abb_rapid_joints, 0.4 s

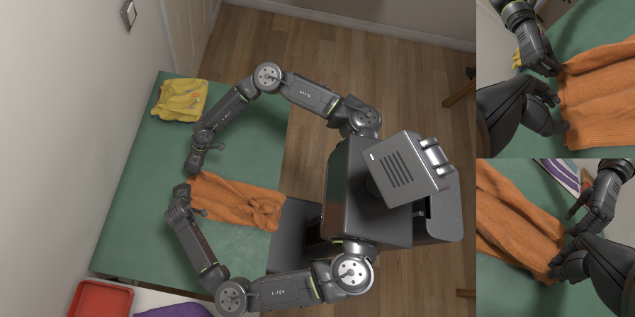R joints 88 27 -124 76 -50 30 126, 553 -80 50, -1 -6 -100, 23 97 -6, 0, tips 9 35 105, 17 44 106, 2 46 106, -10 39 102, -23 40 92. L joints 64 26 -80 74 -91 50 143, 564 34 64, 0 0 -100, -27 96 0, 31, tips 13 -18 105, 17 -61 105, 4 -61 105, -10 -61 103, -23 -63 92. Torso joints 736. Base. Camera 398 262 1155, 1 -36 -93, -98 -20 7
T_ROB_R: MoveAbsJ [88.4,26.5,-123.6,75.7,-50.1,30.5,126.2], vmax, fine, tool0;
T_ROB_R: g_MoveTo 0.0;
T_ROB_R: Set_thumb [8.8,35.4,105.2];
T_ROB_R: Set_index [16.8,44.1,106.0];
T_ROB_R: Set_middle [1.7,46.1,106.3];
T_ROB_R: Set_ring [-10.4,38.6,102.3];
T_ROB_R: Set_little [-23.5,40.1,91.7];
T_ROB_L: MoveAbsJ [63.8,26.4,-79.5,73.6,-90.5,50.3,142.9], vmax, fine, tool0;
T_ROB_L: g_MoveTo 30.8;
T_ROB_L: Set_thumb [12.7,-17.5,104.6];
T_ROB_L: Set_index [17.2,-60.9,104.9];
T_ROB_L: Set_middle [3.6,-60.9,105.3];
T_ROB_L: Set_ring [-10.5,-61.4,102.5];
T_ROB_L: Set_little [-22.8,-62.8,91.9];
Set_torso [735.8];
Set_base [0.0,0.0,0.0];

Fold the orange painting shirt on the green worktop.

T_ROB_R: MoveAbsJ [87.6,20.7,-122.8,69.8,-49.7,35.2,124.6], vmax, fine, tool0;
T_ROB_R: Set_thumb [15.1,62.7,93.5];
T_ROB_R: Set_index [16.4,28.1,98.8];
T_ROB_R: Set_middle [3.6,36.3,101.8];
T_ROB_R: Set_ring [-10.8,38.9,102.2];
T_ROB_R: Set_little [-23.1,40.3,91.6];
T_ROB_L: MoveAbsJ [65.0,34.1,-80.4,82.5,-99.0,46.9,161.8], vmax, fine, tool0;
T_ROB_L: g_MoveTo 30.9;
T_ROB_L: Set_thumb [12.7,-17.7,104.6];
T_ROB_L: Set_index [17.1,-60.7,104.8];
T_ROB_L: Set_middle [3.8,-60.4,105.3];
T_ROB_L: Set_ring [-10.5,-60.9,102.3];
T_ROB_L: Set_little [-22.8,-62.9,91.8];
Set_base [-0.2,0.0,0.0];
